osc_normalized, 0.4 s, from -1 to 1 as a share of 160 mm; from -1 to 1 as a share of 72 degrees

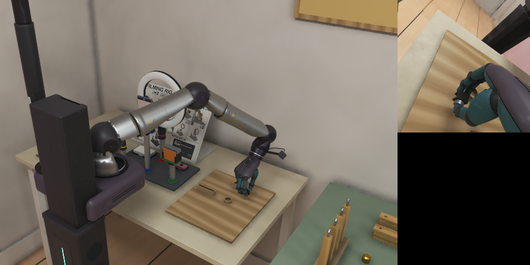R 488 -314 805, 0 0 -100, -98 18 0, 20, tips 15 29 124, 23 64 125, 6 64 125, -10 43 56, -22 42 51. Base. Camera -727 -920 1781, 72 50 -47, 58 -81 2

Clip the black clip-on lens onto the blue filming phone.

[-0.008, 0.039, 0.265, -0.004, 0.001, 0.029, 0.89, 0.000, 0.000, 0.000, 0.000, 0.000, 0.000, 0.000, 0.000, 0.000, 0.000, 0.000, 0.000, 0.000, 0.000, 0.000, 0.000, 0.000, 0.000]
